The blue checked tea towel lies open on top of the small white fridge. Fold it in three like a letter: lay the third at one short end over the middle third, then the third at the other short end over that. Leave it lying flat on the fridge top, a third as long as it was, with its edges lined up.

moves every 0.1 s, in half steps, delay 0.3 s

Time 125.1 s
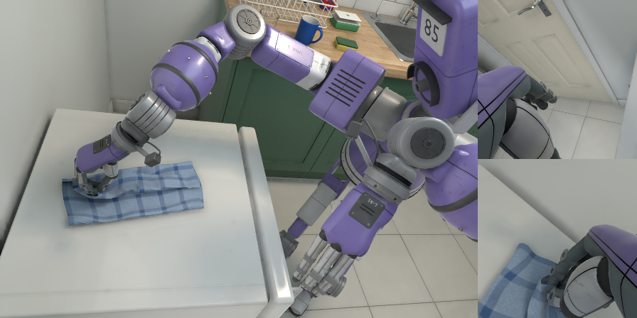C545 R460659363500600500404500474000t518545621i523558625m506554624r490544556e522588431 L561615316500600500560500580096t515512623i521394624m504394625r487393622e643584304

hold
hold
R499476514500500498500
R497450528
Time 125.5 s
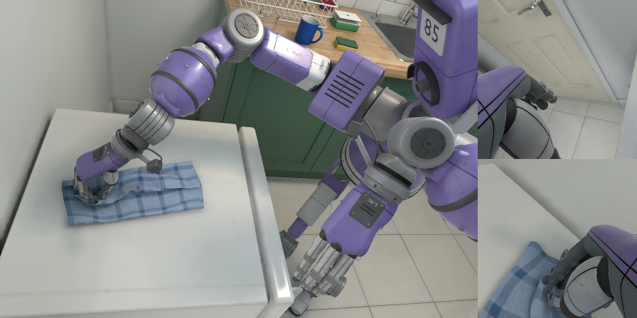C545 R460662361500600500405500469000t518545621i523558625m506554624r490544556e521590430 L561615316500600500560500580096t515512623i521394624m504394625r487393622e643584304

R492434543498504500500
R487434557500508500500
R483444568500510500500
R483460572500510498500
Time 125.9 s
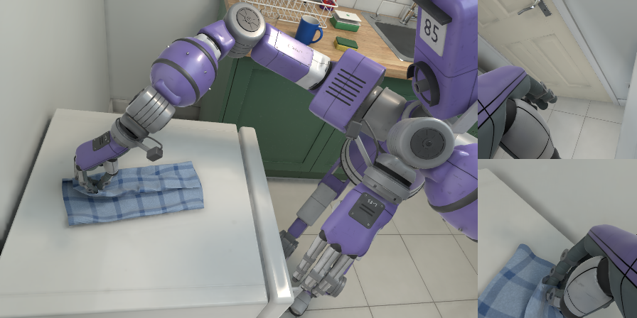C545 R460656365500600500405500469000t518545621i523558625m506554624r490544556e522588434 L561615316500600500560500580096t515512623i521394624m504394625r487393622e643584304

R480484574500510498500
R479506567502508500500
R481526558502508500500
R486536544500510500500
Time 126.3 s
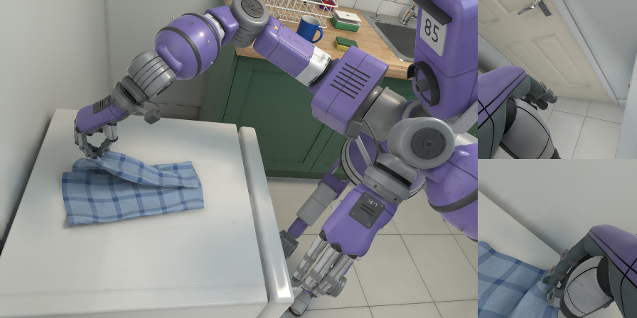C545 R457645379501600499403500476000t518545621i523558625m506554624r490544556e524587445 L561615316500600500560500580096t515512623i521394624m504394625r487393622e643584304

R491536527500510500500
R496530511502510500500
R497518504
hold
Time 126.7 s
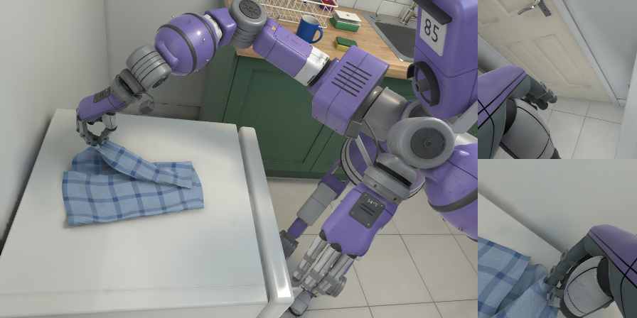C545 R453650390500600499402500482000t518545621i523558625m506554624r490544556e525592453 L561615316500600500560500580096t515512623i521394624m504394625r487393622e643584304

hold
hold
R500498498
R502492490500498500500
R506484481500496500500
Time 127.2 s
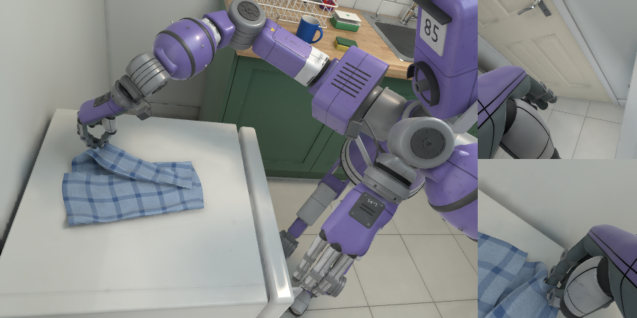C545 R453653391500600500401500486000t518545621i523558625m506554624r490544556e524592452 L561615316500600500560500580096t515512623i521394624m504394625r487393622e643584304

R508476467500494500500
R510476457500492500500
R511488449500492500500
R512504445498494500500
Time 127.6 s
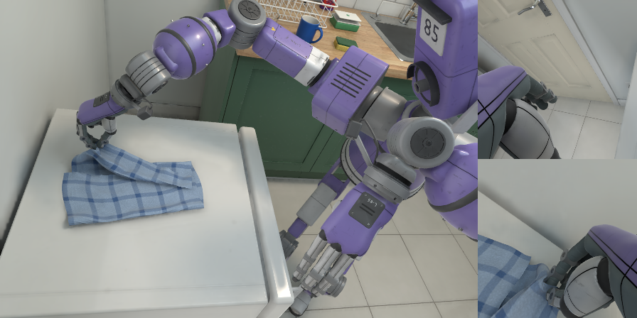C545 R454650387500600500401500483000t518545621i523558625m506554624r490544556e524590450 L561615316500600500560500580096t515512623i521394624m504394625r487393622e643584304

R512520445498494500500
R511536451500492500500
R507544461500492502500
R506546467500494502500
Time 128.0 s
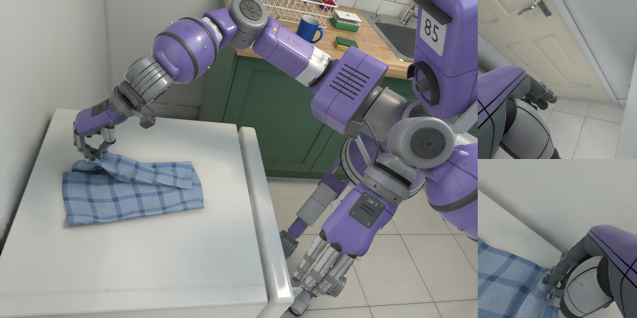C545 R456650377500600500402500479000t518545621i523558625m506554624r490544556e523588445 L561615316500600500560500580096t515512623i521394624m504394625r487393622e643584304

R505540474500494500500
R503528484500494500500
R501516494498492500500
R502510498
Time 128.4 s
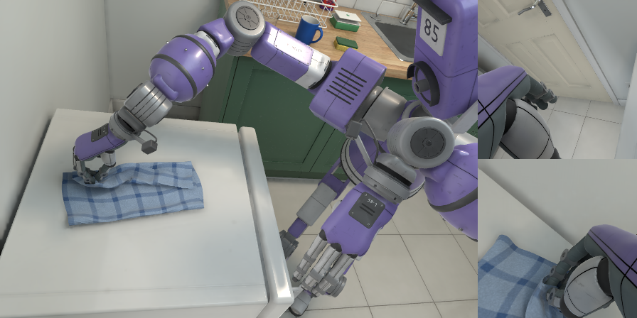C545 R457660369500600500404500473000t518545621i523558625m506554624r490544556e522589435 L561615316500600500560500580096t515512623i521394624m504394625r487393622e643584304

R500504500500496500500
hold
hold
R500500500
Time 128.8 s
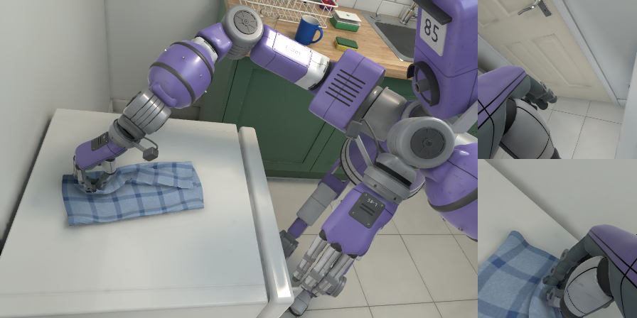C545 R458662368500600500405500469000t518545621i523558625m506554624r490544556e521590435 L561615316500600500560500580096t515512623i521394624m504394625r487393622e643584304

hold
R498502498t499508497i499492497m500496498r500499502
R495502495t498496501i500498499m500502500r500499505
R494502491t497489503i500502501m500506502r500497507
R492502488t497487503i500503500m500507502r500499506
R492502488t498487502i500506500m500508501r500499505
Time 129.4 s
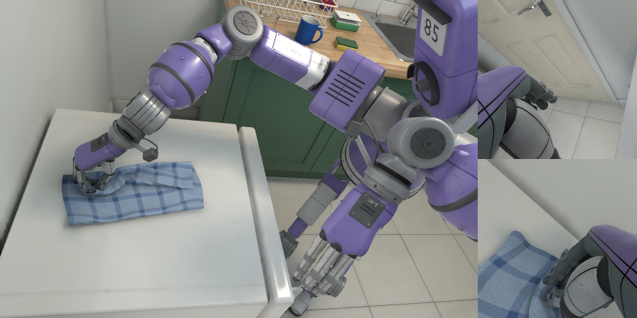C545 R457662367500600500405500469000t518545621i524558625m506554624r490543558e521590434 L561615316500600500560500580096t515512623i521394624m504394625r487393622e643584304

R492500486t500495501i500502500m500503500r500499504
R492498486t500495500i500505500m500505500
R493494482t500498500i500503500m500502500
R495484483t500496500i500504500m500504500
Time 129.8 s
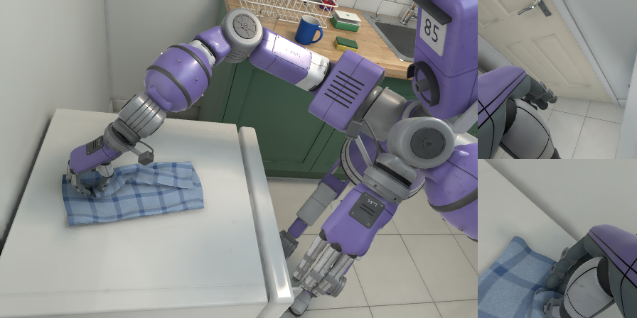C545 R456663365500600500405500469015t515532624i524562625m506562625r490541564e521591432 L561615316500600500560500580096t515512623i521394624m504394625r487393622e643584304

R499476484
R506466481
R508460479
R506470487
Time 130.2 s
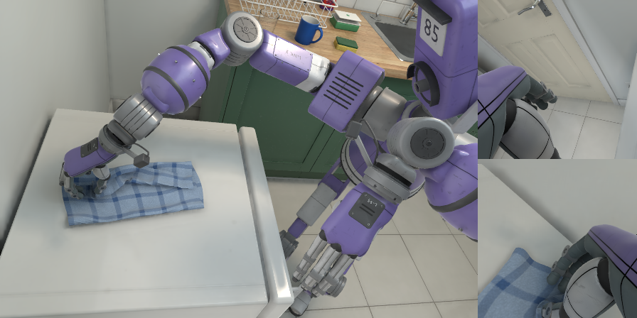C545 R455660361500600500405500469024t515528624i524566625m506566625r490540566e521590427 L561615316500600500560500580096t515512623i521394624m504394625r487393622e643584304

hold
hold
hold
R500496502500494500500t500504500i500498500m500497500
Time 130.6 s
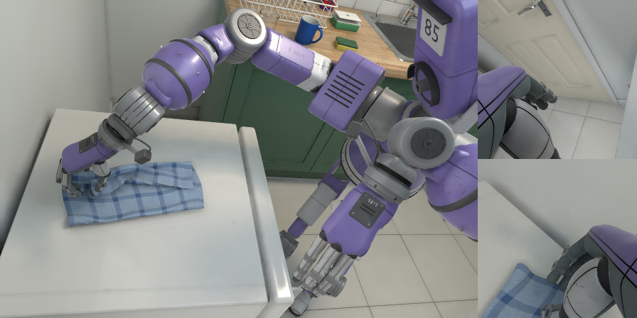C545 R456654358500600500405500469025t515527624i524566625m506567625r490540566e522588426 L561615316500600500560500580096t515512623i521394624m504394625r487393622e643584304

R499492508498484500500t500506500i500496500m500495500
R499488518498474502500i500496500
R497490528498466502500t500501500i499500500m501500500
R497492530500462500500t501506498i500497499m500497499r500500499
R496496532500462500500t500501500i500498500m500498500r500501500
